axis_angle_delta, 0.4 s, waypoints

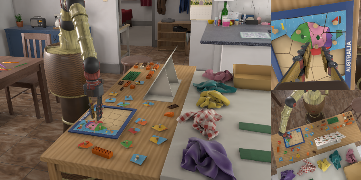R 660 -374 61, 0 0 -100, -96 -28 0, 25. Base. Camera 1633 -1225 725, -59 72 -38, 78 62 -3

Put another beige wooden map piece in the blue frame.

position: -0.1 0.0 3.0; rotation: 0.53 0.85 -0.02 0.3
